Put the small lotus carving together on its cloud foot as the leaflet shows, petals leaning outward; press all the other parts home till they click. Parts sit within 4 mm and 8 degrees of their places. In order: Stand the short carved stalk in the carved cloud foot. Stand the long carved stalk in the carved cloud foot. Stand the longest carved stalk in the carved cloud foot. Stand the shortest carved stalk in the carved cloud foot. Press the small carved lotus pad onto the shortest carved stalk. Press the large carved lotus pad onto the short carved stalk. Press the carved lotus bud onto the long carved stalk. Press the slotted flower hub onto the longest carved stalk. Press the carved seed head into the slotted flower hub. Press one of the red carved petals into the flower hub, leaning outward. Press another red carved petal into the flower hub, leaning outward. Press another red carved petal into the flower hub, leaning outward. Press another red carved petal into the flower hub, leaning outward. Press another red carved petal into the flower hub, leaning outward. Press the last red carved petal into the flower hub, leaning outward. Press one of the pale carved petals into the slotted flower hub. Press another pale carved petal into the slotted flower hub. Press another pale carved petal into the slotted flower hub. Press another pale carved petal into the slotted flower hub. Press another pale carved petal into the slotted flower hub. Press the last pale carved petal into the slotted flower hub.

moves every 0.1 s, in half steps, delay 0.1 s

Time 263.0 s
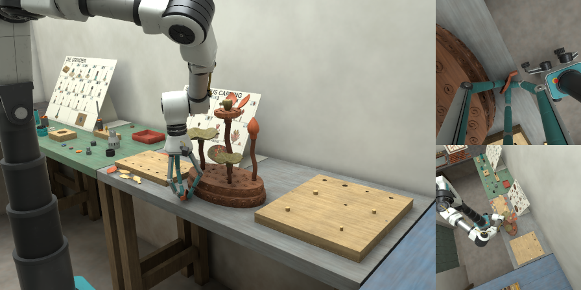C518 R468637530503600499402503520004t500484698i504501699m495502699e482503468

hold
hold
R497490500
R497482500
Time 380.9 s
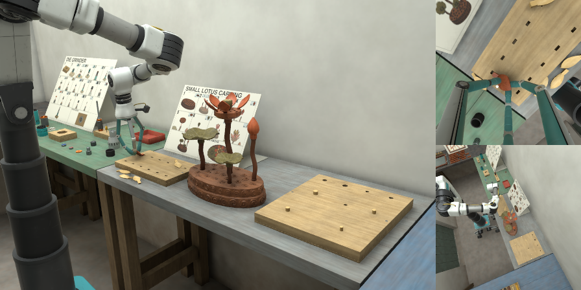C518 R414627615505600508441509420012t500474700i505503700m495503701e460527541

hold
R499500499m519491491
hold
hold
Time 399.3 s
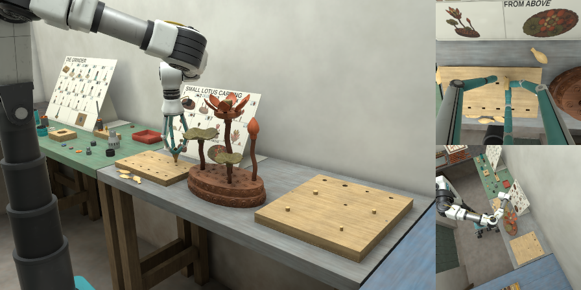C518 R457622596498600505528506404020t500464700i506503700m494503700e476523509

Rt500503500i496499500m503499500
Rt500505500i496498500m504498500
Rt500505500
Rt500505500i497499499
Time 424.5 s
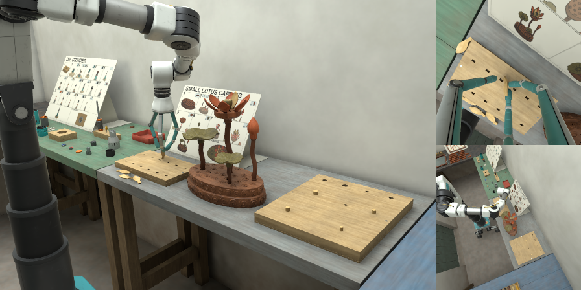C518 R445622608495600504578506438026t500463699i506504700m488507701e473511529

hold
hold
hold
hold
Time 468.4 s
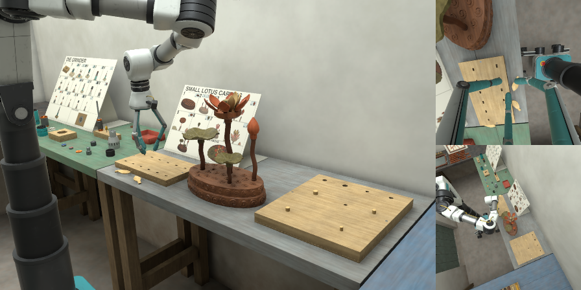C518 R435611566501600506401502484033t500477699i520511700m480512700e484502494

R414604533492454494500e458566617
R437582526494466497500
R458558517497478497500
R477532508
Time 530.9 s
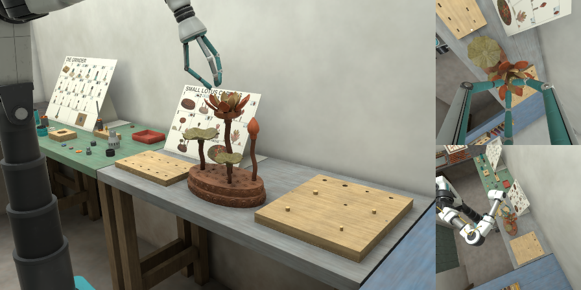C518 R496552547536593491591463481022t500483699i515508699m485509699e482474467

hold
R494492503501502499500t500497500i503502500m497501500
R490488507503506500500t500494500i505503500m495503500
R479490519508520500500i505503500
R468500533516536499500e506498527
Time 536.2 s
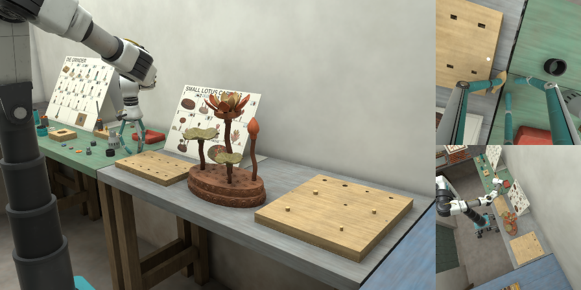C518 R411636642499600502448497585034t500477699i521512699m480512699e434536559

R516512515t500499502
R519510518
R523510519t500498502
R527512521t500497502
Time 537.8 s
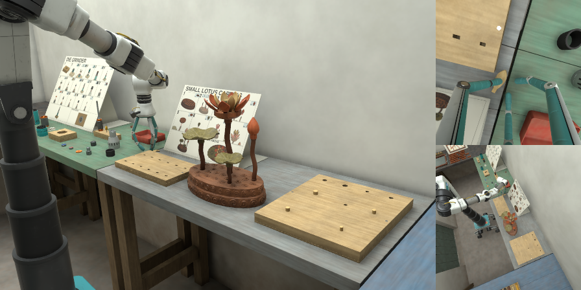C518 R422636652499600503448497585034t500477699i521512699m480512699e426531567

R503494494500500500500
R506488486494500497500t500495502
R508484479489500494500
R505484482t500501500
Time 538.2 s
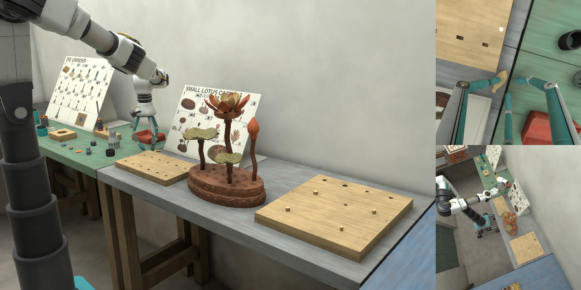C518 R424635650500600500448500585037t500472701i521512699m480512699e427531566

R500488489493500495500t500504498
R500494494t500505498
hold
hold
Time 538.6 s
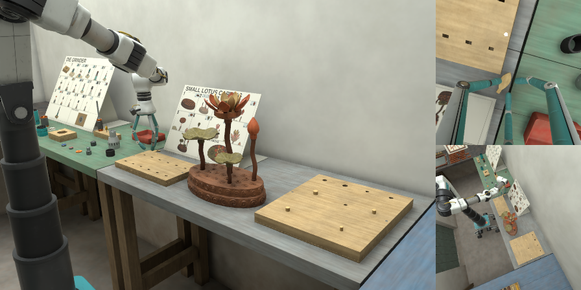C518 R424634649502600497448503585034t500476700i521512699m480512699e427530566

hold
hold
hold
R497500497
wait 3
R496502501
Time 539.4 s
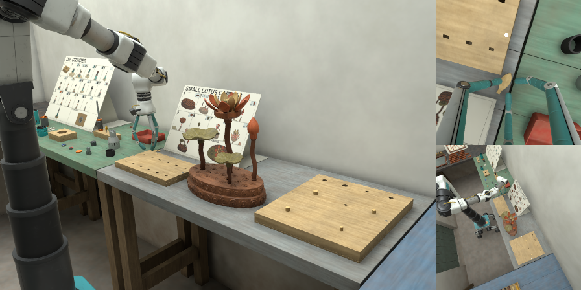C518 R424634648502600497448503585034t500477699i521512699m480512699e427530566

R494506503
R491510502
R493512501
R496512501
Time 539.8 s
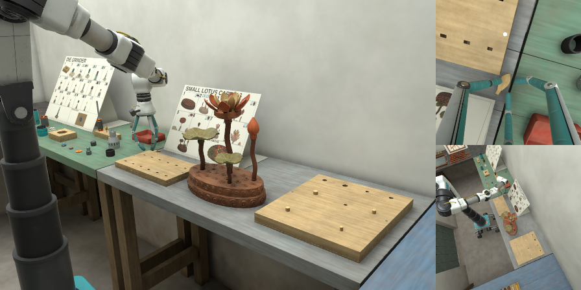C518 R424635649502600497448504585034t500477699i521512699m480512699e426530567

R496510501
R497508500
R497506500
hold
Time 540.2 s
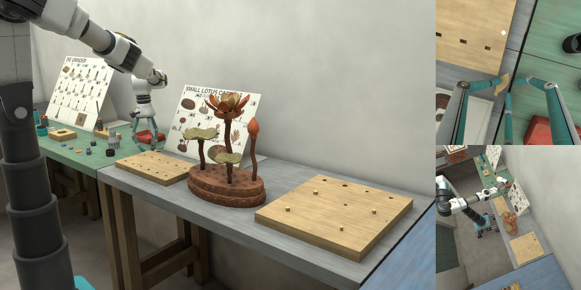C518 R423637649502600497448503585034t500477699i521512699m480512699e423530568

hold
hold
hold
R497502497
hold
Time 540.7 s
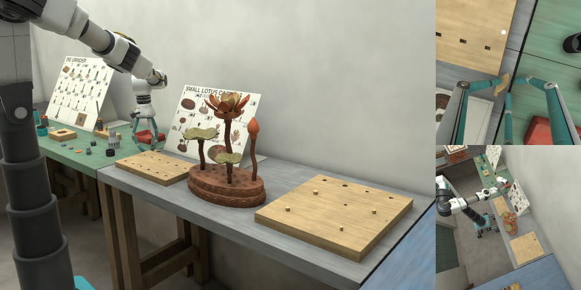C518 R423637649502600497448504585034t500477699i521512699m480512699e423530568

hold
hold
Rt500502500i498499500m502499500
Rt500504500i496498500m504498500
hold
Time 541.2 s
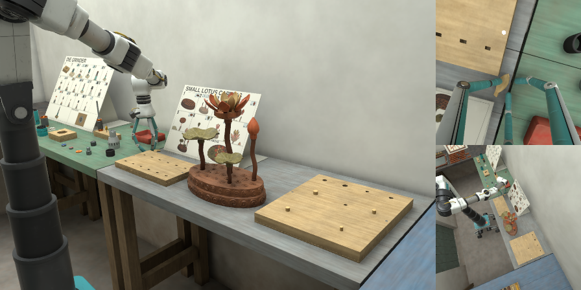C518 R423637649502600497448504585032t500477699i520511699m481511699e423530568

R497502500t500504500i496498500m503498500
Rt500505500i496498500m503498500
R496502501501498501500i496498500m503498500
Rt500505500i496498500m503498500
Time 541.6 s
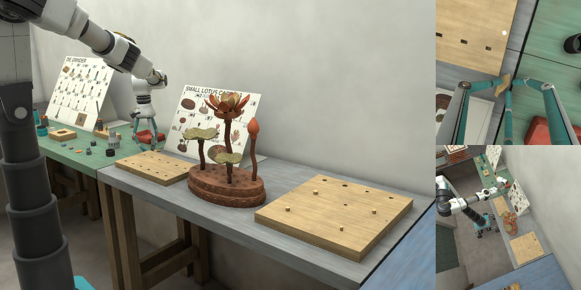C518 R424637649502600497448504585024t500479700i514508699m485509699e423530568

R496504501t500506499i496498500m503498500
Ri496498500m503498500
Rt500506499i496498500m503498500
Rt500505500i496498500m503498500
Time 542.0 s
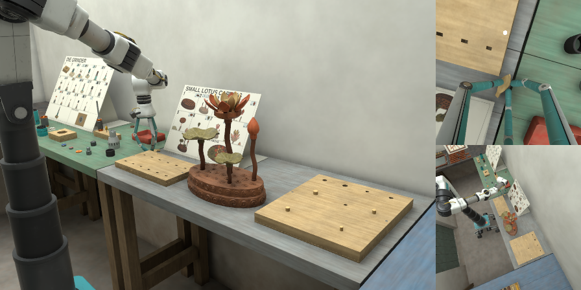C518 R424637649502600497448504585016t500481700i510506699m489506699e423530568

Ri501500500m503498500
Rt500506500i501500500m504498500
Rm499500500
Rt500507499m499500500
Rt500508499
hold
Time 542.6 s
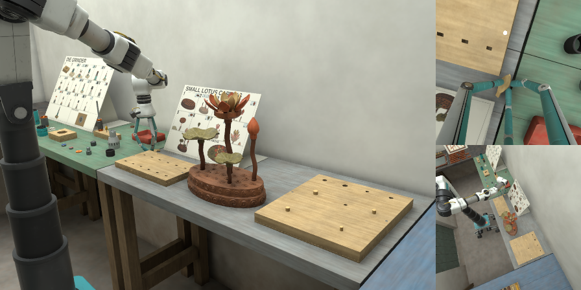C518 R424637649502600497448504585015t500482701i510507700m490506700e423530569

hold
R493506504500502500500t500499499i508503500m493504500
R493508504496502498500t500494498i513506499m487507499
Rt500493498
R493504501t500494499i505503500m495502500
R496500498t500497500i500500501m500500501
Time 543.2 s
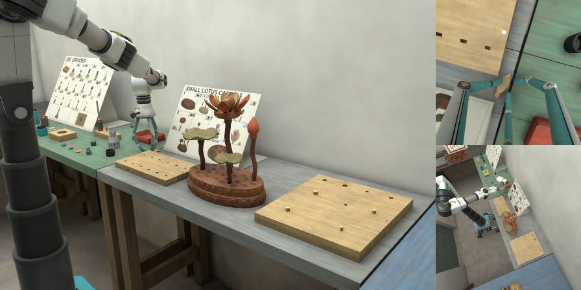C518 R423638649503600495448506585034t500477699i521512699m479512699e418529571

hold
Rt500502501
hold
Rm501501500
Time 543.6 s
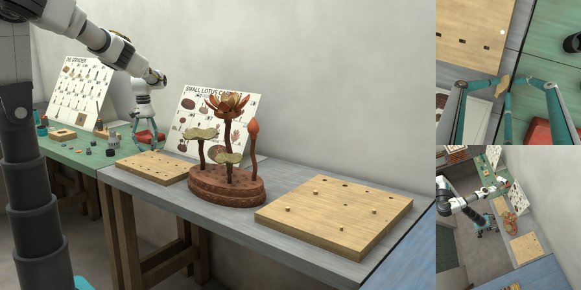C518 R423637649503600495448506585036t500474699i521511700m479511699e418528571

Ri499501500
hold
hold
R500500497504500502500t500505500i495498500m504498500
R500500494507500505500
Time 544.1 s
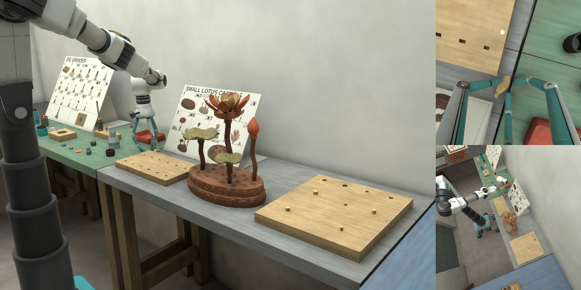C518 R423638649503600495448506585034t500476699i520511699m480511699e418529571

R500498494t500505500m504498500
Rt500505500i496498500m504498500
Rt500505500i496498500m504498500
Rt500505500i496497500m504498500
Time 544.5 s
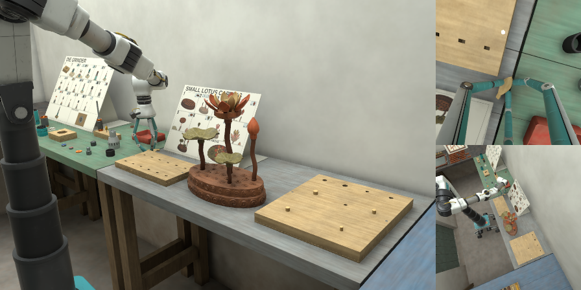C518 R423637649501600498448502586020t500484700i514509700m486508699e424531568

Rt500500499i501500500m504497500
Rt500498500m504498500
Rm504498500
Rm504498500
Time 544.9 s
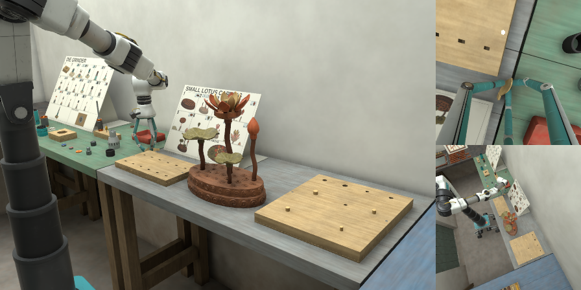C518 R423637649501600498448502586016t500484699i514508700m490506699e424531568

Rm504497500
Rm504497500
Rm504497500
Rt500501500i498499500m501499500
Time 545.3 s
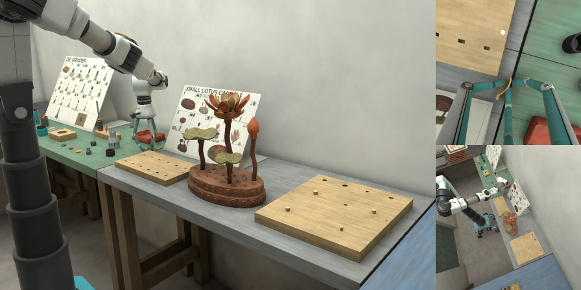C518 R423637649501600498448502586013t500484699i515508700m495503699e424531568

Rt500506498i493496497m506497497
Rt500502500i498499500m502499500
Rt500499500i497498500m499500500
hold
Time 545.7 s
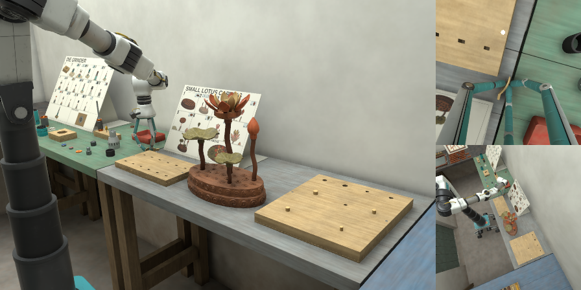C518 R423637649501600498448502586008t500485699i511506699m498503699e424531568

Ri497498500m498500500
Ri497498500
Ri497498500
Ri497498500
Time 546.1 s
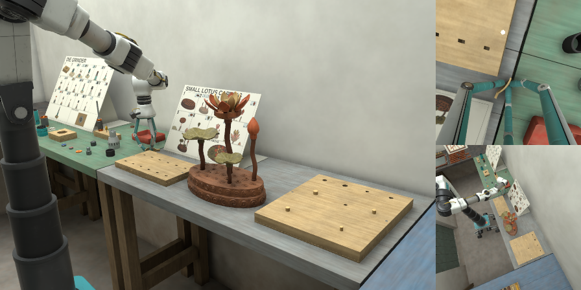C518 R423637649501600498448502586007t500484699i508504699m496502699e424531568

Ri497498500
Ri496498500
Ri496498500
Rt500502500i497499499m504498499
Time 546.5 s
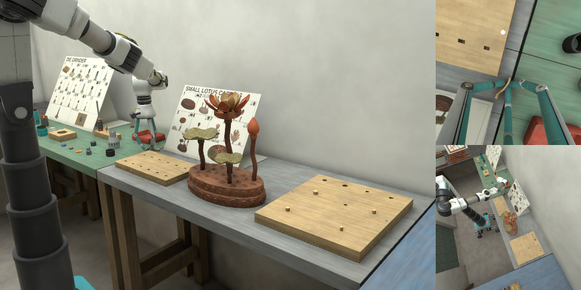C518 R423637649501600498448502586006t500484699i505503700m494502699e424531568

Rt500507498i492496496m510495496
Rt500504500i497499500m504499500
Rt500501500i496498499m504499499
Rt500505498i491495496m509496496
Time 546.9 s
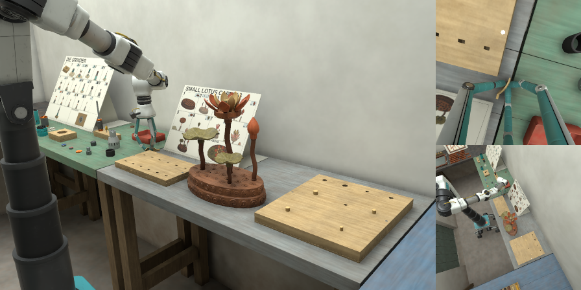C518 R423637649501600498448502586004t500486699i505503700m495502700e424531568

Rt500507497i488494494m511494494
Rt500508497i488494495m511494495
Rt500507498
hold
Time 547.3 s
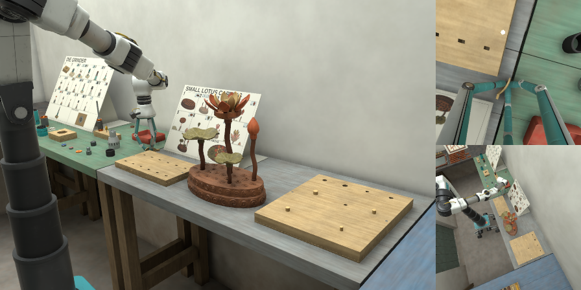C518 R423637649501600498448502586002t500487699i504502699m496501699e424531568

R499492499
R499482499
R499472499
R497466497
R496466498
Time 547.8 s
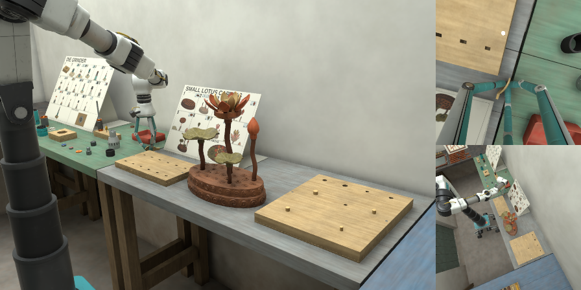C518 R423635649501600498448502586002t500487699i504502699m495501699e427530566

R499468499
R499476499
hold
hold
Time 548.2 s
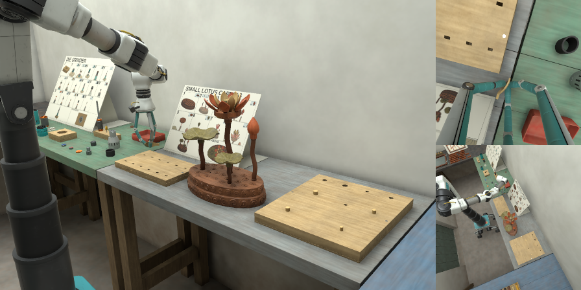C518 R423631649501600498448502586002t500487699i504502699m495501699e429529566

hold
hold
R495496491501494501500
R492494480504488507500
R488490454506474516500
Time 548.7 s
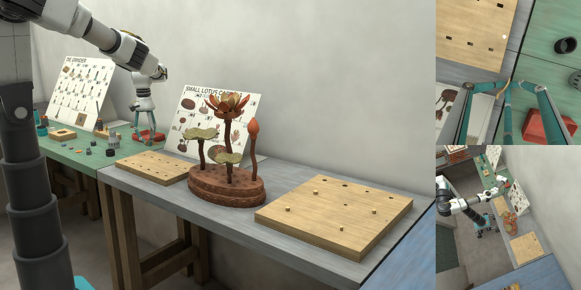C518 R423630649501600498448502585002t500487699i504502699m495501699e430529565

R482488430507460526500
R476488403514446533500
R472490387520436539500
R470494376525432542500
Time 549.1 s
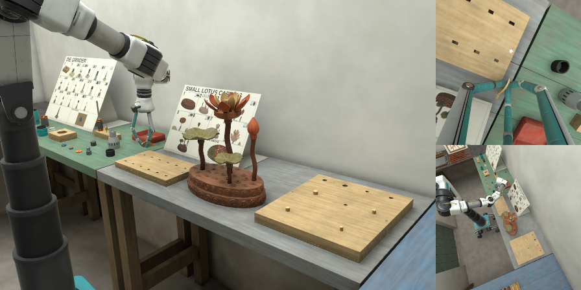C518 R420628640489599502433491573002t500487699i504502699m495501699e444534553

R470498373528430542500
R468502377532432541500
R469504384534438537500
R473510403531448531500
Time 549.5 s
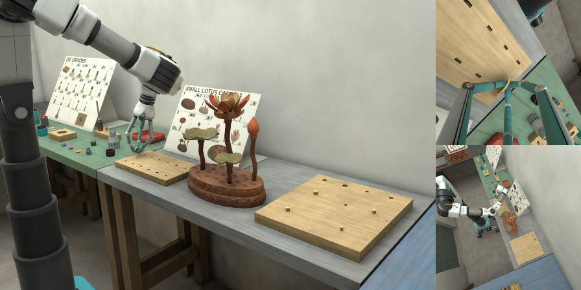C518 R414627620465593508415465540002t500487699i504502699m495501699e457542529

R479514427524462524500
R485516454516476515500
R491516478508486509500
R495510491
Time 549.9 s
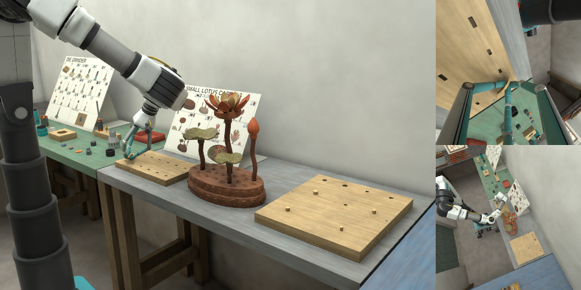C518 R409629606449585512415448511002t500487699i504502699m495501699e459549512

hold
hold
hold
Rt500505499i491496497m509496497
R499498501t500502500i497498499m503499499
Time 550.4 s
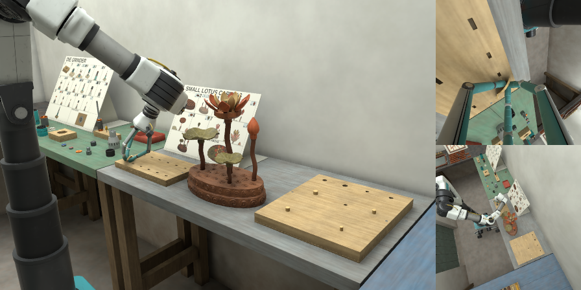C518 R409630606448585511416447509002t500487699i504502699m495501699e459549512

R500496500t500499500i501500500m499500500
Rt500498500i501500500m499500500
R503498500t500498500i502501500m498501500
R504498499t500498500
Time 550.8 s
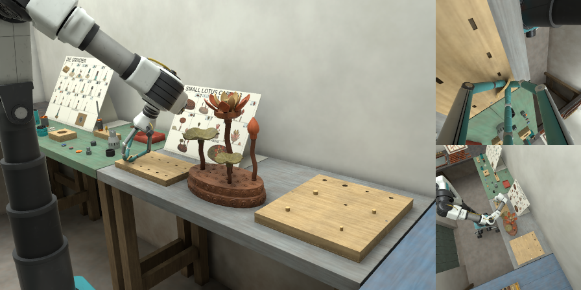C518 R409630606448585511416447509005t500485699i505502700m494502700e459549512

R507494499t500494500i506504500m494504500
R507490499t500486500i514508500m487508500
R506482500t500478500i517510500m483511500
R503476500t500473500i518511500m483511500
